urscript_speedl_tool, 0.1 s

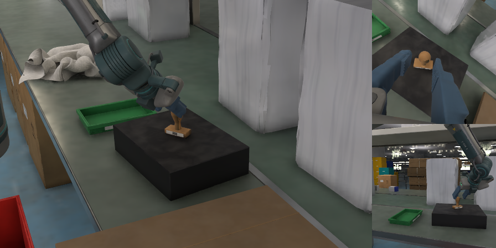R -30 497 1151, 44 69 57, 79 1 -62, 49. Camera 656, -1 42 91, 100 3 0

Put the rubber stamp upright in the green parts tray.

speedl(in_tool([0.000, 0.000, 0.000, 0.00, 0.00, 0.00]), a=5)
rq_move(115)
